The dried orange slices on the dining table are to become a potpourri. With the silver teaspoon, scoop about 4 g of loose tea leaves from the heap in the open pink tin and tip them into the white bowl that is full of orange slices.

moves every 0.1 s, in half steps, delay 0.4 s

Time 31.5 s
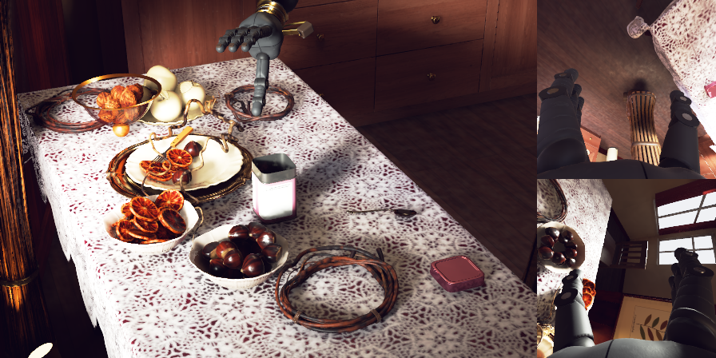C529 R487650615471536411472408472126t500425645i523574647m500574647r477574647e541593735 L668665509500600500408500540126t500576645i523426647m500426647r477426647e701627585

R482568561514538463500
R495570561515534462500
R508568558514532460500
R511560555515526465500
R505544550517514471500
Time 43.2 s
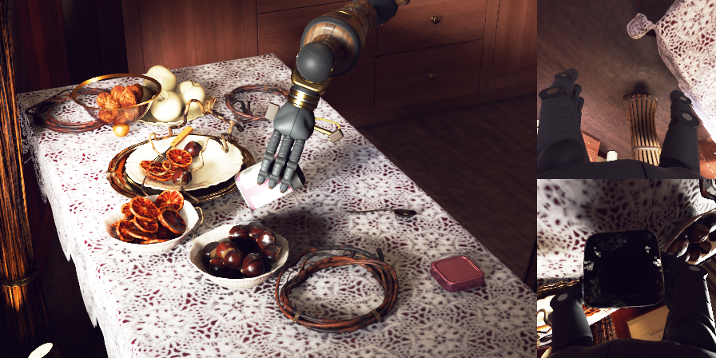C529 R501707630464590476495472404067t500455645i523539647m500540647r477540647e557652723 L668683509500600500408500540126t500576645i523426647m500426647r477426647e701645585

R505502496511480530500
R503504497510480528500
R503506497510480525500 L500498500
R503514497509484521500
R503524497505490516500
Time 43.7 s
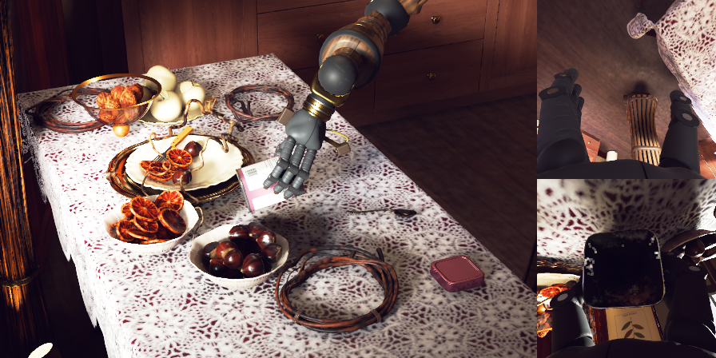C529 R501708629446581476520485403067t500455645i523539647m500540647r477540647e564659723 L668683509500600500408500540126t500576645i523426647m500426647r477426647e701645585

R502532499502494509500
R501536502
R501528502
R500516500
R502506499
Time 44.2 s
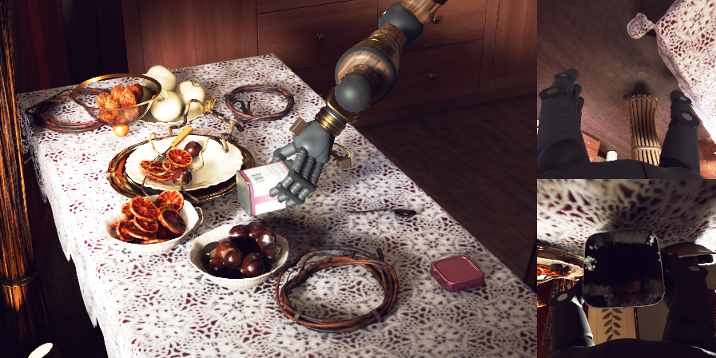C529 R502712628434570473537499407067t500455645i523539647m500540647r477540647e572665723 L668683509500600500408500540126t500576645i523426647m500426647r477426647e701645585

hold
R501498502
hold
hold
hold
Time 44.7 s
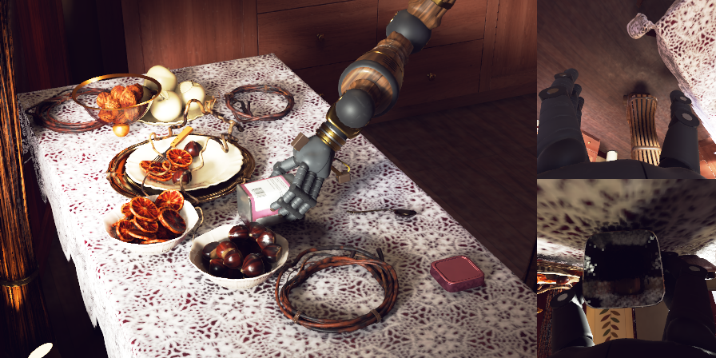C529 R501719628434570473538500407067t500455645i523539647m500540647r477540647e575668721 L668683509500600500408500540126t500576645i523426647m500426647r477426647e701645585

hold
hold
hold
hold
hold
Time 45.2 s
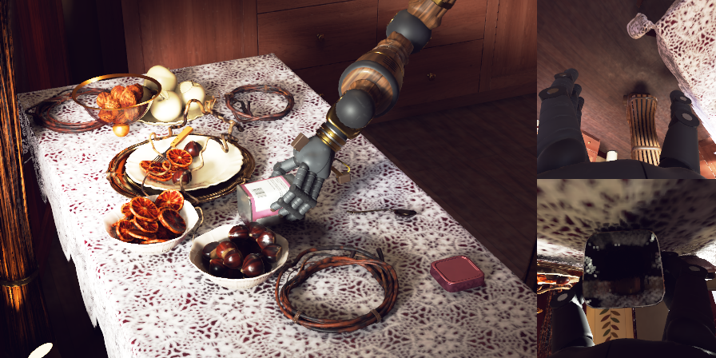C529 R501719628434570473538500407067t500455645i523539647m500540647r477540647e575668721 L668683509500600500408500540126t500576645i523426647m500426647r477426647e701645585

hold
hold
R500500500
R500502500
R503502500
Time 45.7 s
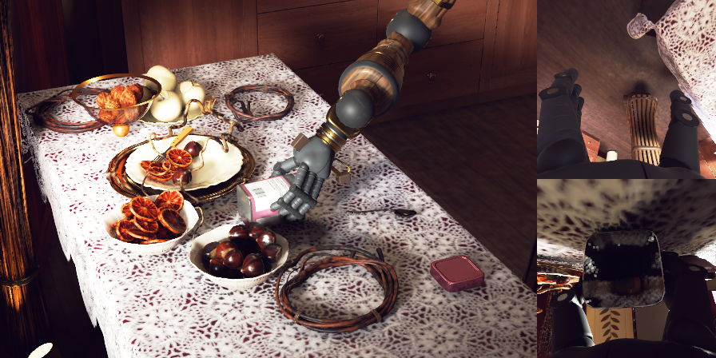C529 R502719628434570473538500407067t500455645i523539647m500540647r477540647e575668721 L668683509500600500408500540126t500576645i523426647m500426647r477426647e701645585

R503502500
R501504502
R500504500
R501504502
R501502502
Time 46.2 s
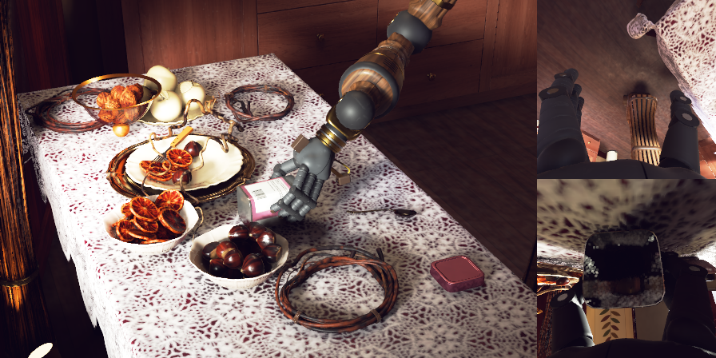C529 R502720628434570473538500407067t500455645i523539647m500540647r477540647e576668721 L668683509500600500408500540126t500576645i523426647m500426647r477426647e701645585

R501504502
R501504502
R501506502
L500500500
R500498500500500500500
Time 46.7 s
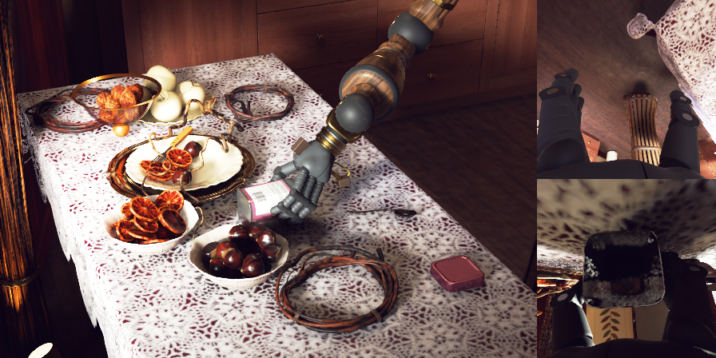C529 R501721628434570473538500407067t500455645i523539647m500540647r477540647e576668721 L668683509500600500408500540126t500576645i523426647m500426647r477426647e701645585

hold
hold
hold
hold
hold
